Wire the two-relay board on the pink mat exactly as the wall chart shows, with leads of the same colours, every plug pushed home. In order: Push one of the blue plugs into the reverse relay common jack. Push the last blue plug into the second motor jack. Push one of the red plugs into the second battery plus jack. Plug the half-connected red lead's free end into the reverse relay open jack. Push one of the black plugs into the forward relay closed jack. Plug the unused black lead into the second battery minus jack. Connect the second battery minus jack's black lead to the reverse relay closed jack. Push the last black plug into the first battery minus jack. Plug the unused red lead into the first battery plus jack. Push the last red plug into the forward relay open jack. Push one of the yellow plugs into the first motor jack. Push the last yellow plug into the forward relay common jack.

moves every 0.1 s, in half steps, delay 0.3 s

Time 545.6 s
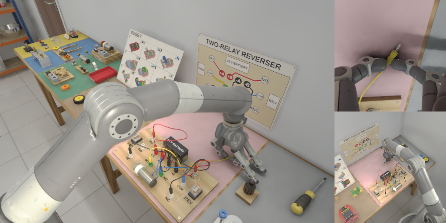C541 R553674378507599493569490429006t500481657i530622660m500511660r470624657e469571334

R500486500t500504499i500491507m500495498r500492506
R500470500t500504499i500493505r500492506
R497454501500496500500t500504499i500495503m500494498r500492505
R490436505499484502500i500497502r500492505e490480486
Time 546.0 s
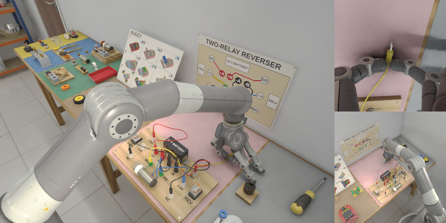C541 R553672378507599493569490429002t500483657i530612667m500509659r470613666e469571334

R482424511497468503500t500504499i500496503m500493497r500492505e486474483
R472424514494446505500t500505498i500495503r500492505e481472488
R464434520494426506500i500498501m500493496r500492504
R462460522491418508500
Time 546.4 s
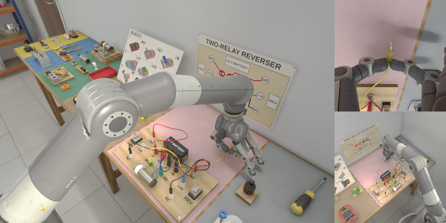C541 R551659380507599493578490438001t500483657i530608670m500509660r470605671e466566331

R465480518489416507500i500498501m500492496r500496502
R467494517490414505500r500497501
R470500516491414503500
R470500516489414501500i500497501
